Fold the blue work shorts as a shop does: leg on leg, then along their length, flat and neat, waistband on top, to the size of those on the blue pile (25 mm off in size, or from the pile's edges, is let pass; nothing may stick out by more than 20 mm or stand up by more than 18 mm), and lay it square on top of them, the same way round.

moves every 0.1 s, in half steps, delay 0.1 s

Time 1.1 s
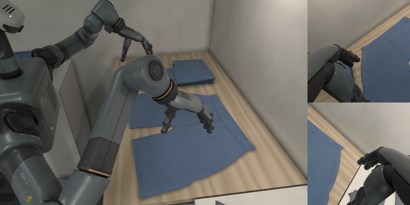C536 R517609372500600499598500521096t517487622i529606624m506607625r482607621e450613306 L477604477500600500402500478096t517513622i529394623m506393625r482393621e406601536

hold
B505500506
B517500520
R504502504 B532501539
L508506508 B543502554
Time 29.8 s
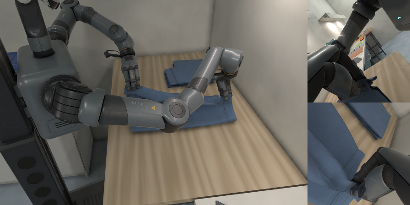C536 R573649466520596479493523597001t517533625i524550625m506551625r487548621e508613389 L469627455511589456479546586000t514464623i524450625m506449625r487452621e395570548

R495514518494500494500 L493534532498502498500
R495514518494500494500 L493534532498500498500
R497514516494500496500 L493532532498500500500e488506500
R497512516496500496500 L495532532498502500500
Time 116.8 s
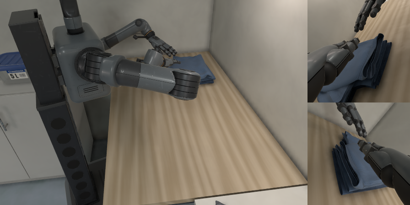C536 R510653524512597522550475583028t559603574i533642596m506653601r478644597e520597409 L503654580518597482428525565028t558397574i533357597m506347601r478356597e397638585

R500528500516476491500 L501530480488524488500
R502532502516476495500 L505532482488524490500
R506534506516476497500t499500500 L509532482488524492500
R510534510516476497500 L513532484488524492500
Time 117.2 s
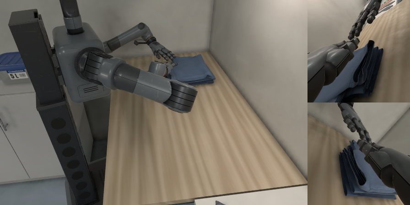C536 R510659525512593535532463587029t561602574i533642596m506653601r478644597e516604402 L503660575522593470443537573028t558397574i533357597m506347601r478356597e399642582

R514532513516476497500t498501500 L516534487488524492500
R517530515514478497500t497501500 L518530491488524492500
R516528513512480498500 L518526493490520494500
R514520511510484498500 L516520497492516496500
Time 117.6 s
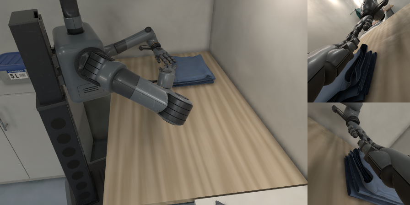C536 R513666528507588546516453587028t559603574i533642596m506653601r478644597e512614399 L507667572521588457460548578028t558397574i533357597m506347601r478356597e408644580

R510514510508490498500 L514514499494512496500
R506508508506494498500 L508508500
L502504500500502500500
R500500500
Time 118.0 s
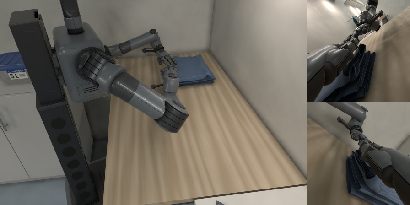C536 R515669530505586551508448585028t558603574i533642596m506653601r478644597e509622399 L509670572520586453467551579028t558397574i533357597m506347601r478356597e415643580

R500500500 Lm500501501
hold
R500504500m500500501 L500504500m500501502
R500512498 L498512502
R500518498 L498518502m500500501
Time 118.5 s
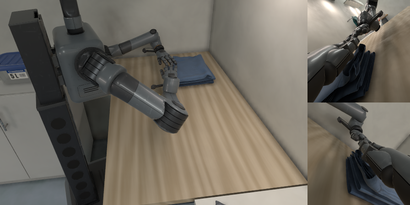C536 R515669530505586551508448585028t558603574i533642596m506653601r478644597e509622399 L509670572519586453467551579028t558397574i533357597m506348602r478356597e416643580

R500520498m500501498 L498520502m500499499
R502520496 L498518502
R500520496m500500499 L496518502
R500520498m500499501 L496518502
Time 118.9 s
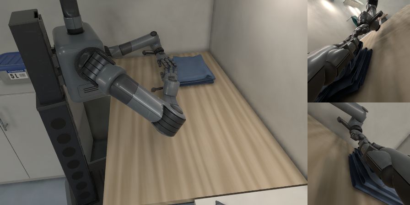C536 R515673530505586551508448585028t558603574i533642596m506654601r478644597e506626399 L509675572519586453467551579028t558397574i533357597m506347602r478356597e416644579

R500520498 L498518502
R500516498 L500514502
hold
L500502500
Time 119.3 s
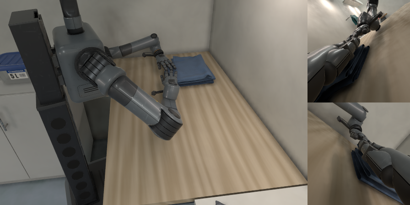C536 R515678529505586551508448585028t558603574i533642596m506653602r478644597e504630399 L508678573519586453467551579028t558397574i533357597m506347602r478356597e416644578

hold
hold
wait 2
R500506500 L500504500
R500510500 L500510500
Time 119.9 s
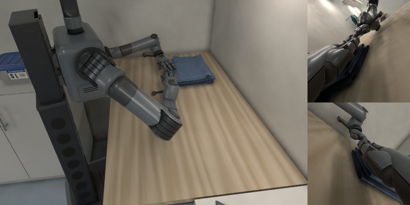C536 R515678529505586551508448585028t558603574i533642596m506653602r478644597e504630399 L509679573519586453467551579028t558397574i533357597m506347602r478356597e416644578

R500512500 L500512498
R500514500 L500514498
R500514500 L500514500
R500514502 L500512500
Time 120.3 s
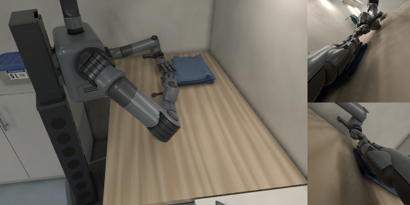C536 R515681529505586551508448585028t558603574i533642596m506653602r478645597e503632399 L508682572519586453467551579028t558397574i533357597m506347601r478356597e417645578

R500514502 L500510500500500500500
R500514500 L500510500
R500518500r500498502 L502510500m500501501
R498522498 L504512502
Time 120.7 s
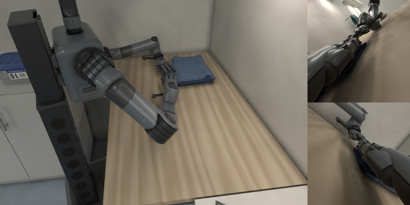C536 R516681529507585552508447585028t558603574i533642596m506653601r478645596e501634400 L508683572520585452467552579029t558397574i533357597m506346600r478355596e417645577

R504504502500500500500 L504504502500500500500r500502502 B500500500
Lm500502502r500503503
R504506502 Lm500502502 B500500500
L506506504m500502502r500502502
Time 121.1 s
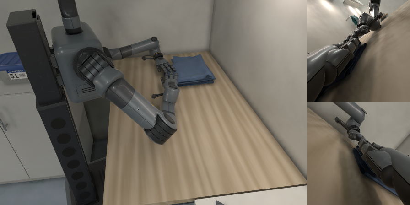C536 R516681529507585553507447584028t558603574i533642596m506653601r478644597e501635400 L508683572521585452468552579028t558397574i533357597m506347601r478356596e417645577

R504506502498500502500
R504502502500500500500 Lr500502503
R506494502
R502488502
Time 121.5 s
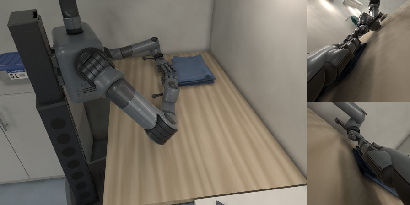C536 R516681530507584553507446584028t558603574i533642596m506653601r478644597e501635400 L509683572521585452468553579028t558397574i533357597m506347601r478355596e417645577

R500484502r500501500
R502490498
L502504500r500503503
Rr500501499 Lm500503503
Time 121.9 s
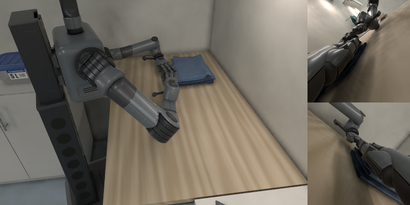C536 R516678530507584553507447584028t558603574i533642596m506653602r478645597e502633399 L509683572521585452468553579028t558397574i533357597m506347601r478355596e417645577

Rr500501498 Lr500503503
hold
R500492500 L502492502m500502503
R498480498498500502500r500501498 L502476502502498504500r500503503
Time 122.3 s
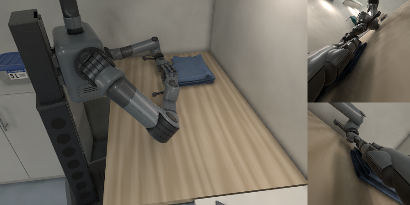C536 R516678530507584553507446584028t558603574i533642596m506653602r478643598e502633399 L509683572521585452468553579028t558397574i533357597m506347601r478356597e417645577

R498474498r500501498 L504466502
R496472498498500502500r500502497 L502462502500500504500m500499499r500499500
R494472498498500502500 L500460504r500498498
R496472498498498502500r500503497 L502460504500500502500m500498498
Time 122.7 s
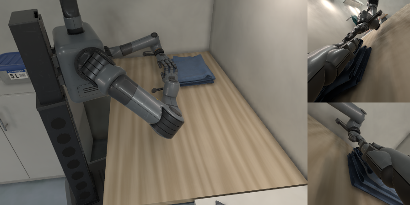C536 R516672529506585552508448585028t558603574i533642596m506653602r478642600e505627398 L509675573519586452467551579028t558397574i533357597m506348603r478357598e417644579

R498480498498498502500 L502474502r500500499
R500492500r500503496 L500490500r500501500
Rr500502497 Lr500497496
Rr500500499
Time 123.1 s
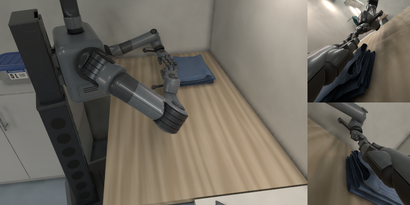C536 R515669529505586551508449585028t558603574i533642596m506653602r478645597e508622398 L510670573519586452466551579028t558397574i533357597m506347601r479360603e417643580

Rr500499501
hold
R498498498500504500500 L496498500502496500500
R494496496498508500500 L492494502502492502500
R488492492496512502500 L488490504504488502500
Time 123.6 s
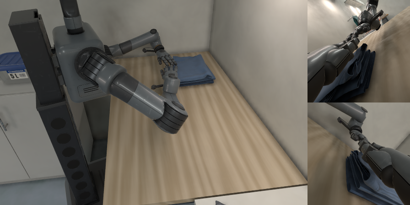C536 R515669529505586551509449585028t558603574i533642596m506653602r478644597e508622398 L509670573519586453465551579028t558397574i533357597m506347601r478359601e416643580

R486488491494516502500 L484488505504484504500
R484486493492520502500 L480486503506478504500
R480484493492524502500 L478484505508476504500
R480484493490528502500 L476484503508474506500
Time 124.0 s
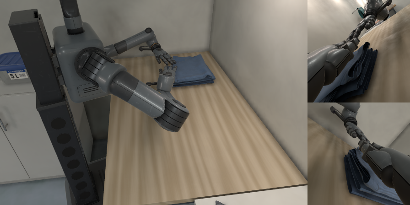C536 R512666527510588546523453585028t558603574i533642596m506653602r478644597e510618398 L505668574523589460452546575028t558397574i533357597m506347601r478359601e404644580

R480488495490528502500e513492518 L478486501508472506500
R480490495490526502500 L480490499508474506500
R480492497490526502500 L480492497506474506500
R480496499492526502500 L480496495506474506500
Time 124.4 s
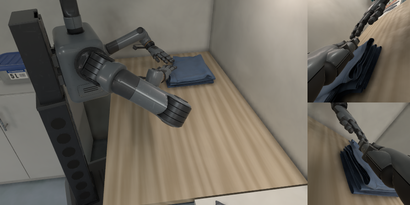C536 R508664525516591538539459582028t558603574i533642596m506653602r478644597e512617401 L501665575526592470438539567028t558397574i533357597m506347601r478359601e395645579

R480498501492528502500 L480498493506472504500
R480500503494528502500 L482500491504472504500
R478500507494528504500 L482502487504472506500
R480500509494528504500e498530554 L483502485504472506500
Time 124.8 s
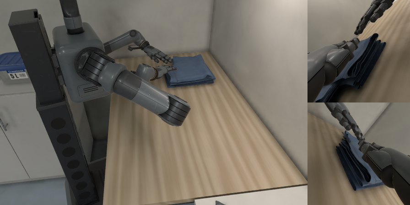C536 R504663525521593529557464574028t558603574i533642596m506653602r478644597e512623409 L497664574527594479423534554028t558397574i533357597m506347601r478359601e384645575

R480500511496528504500e496528558 L483502485502474506500
R482502511496528502500 L485502485502474504500
R484502511494528502500 L487502484504472504500
R488506508494526504500 L492506488504474504500
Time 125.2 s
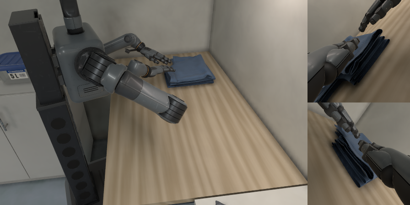C536 R500664527523595521573469561028t558603574i533642596m506653602r478644597e510630421 L493665571527595487412530537028t558397574i533357597m506347601r478359601e376646571

R492512506496522504500 L494514492502478504500
R496524502498514502500 L498526496502486504500
R500536500 L500536498
R502536500 L500536500
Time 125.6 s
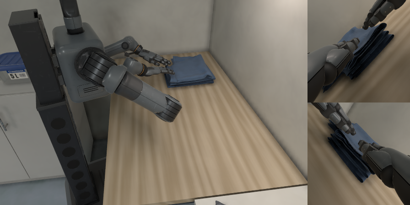C536 R497667528523596514583473549028t558603574i533642596m506653602r478644597e507636429 L492668569526596494406526522028t558397574i533357597m506347601r478359601e373648565

R500528500e500500498 L500528500
R498516500 L498516500
hold
L500502500
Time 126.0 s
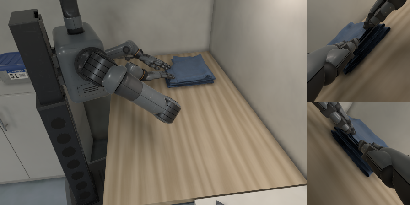C536 R498673528524596514583473549028t558603574i533642596m506653602r478644597e506637428 L492674569525597494406526522028t558397574i533357597m506347601r478359601e372649564

Lr500501500
Lr500497496
hold
R502500500
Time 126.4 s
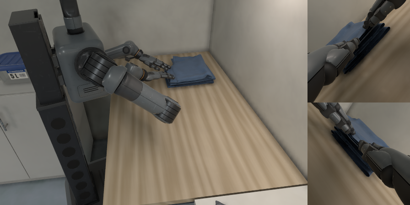C536 R498673528523596514583473549028t558603574i533642596m506653602r478644597e506637428 L492674569525597494406526522028t558397574i533357597m506347601r479360603e372649564

hold
hold
Lr500501500
R500504500 L498504500r500497496
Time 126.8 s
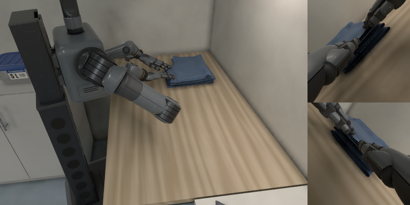C536 R498673528523596514583473549028t558603574i533642596m506653602r478644597e506637428 L492674569525597494406526522028t558397574i533357597m506347601r478359601e372649564

R498508498 L498508500
R498512498 L498512500
R498512498 L498512500r500496494
R498512498 L496512500r500500498
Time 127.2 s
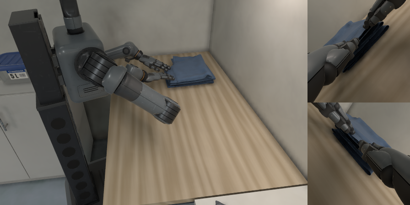C536 R498675528524596514583473549028t558603574i533642596m506653602r478644597e506637428 L492676569526596494406526522029t558397574i533357597m506346601r478358600e371649563

R498512500 L496512500m500501501r500499498
R498514500 L498510502r500499497
R498514498 L498510502m500503503r500499496
R498514498 L498510500r500499496
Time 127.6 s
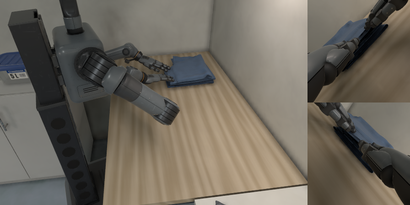C536 R497677527524596515583472549029t558603574i533642596m506655599r478645596e505638427 L491677569527596494407527523030t558397574i533357596m506345599r478356598e371649562

R498512500 L498512500m500504504r500498494
R500510500m500496505 Lm500505505r500498496
R500510500m500495506r500497504 L496510502m500506506r500497496
R500510498m500494507r500496504 L496512502i500502502m500506507r500498499
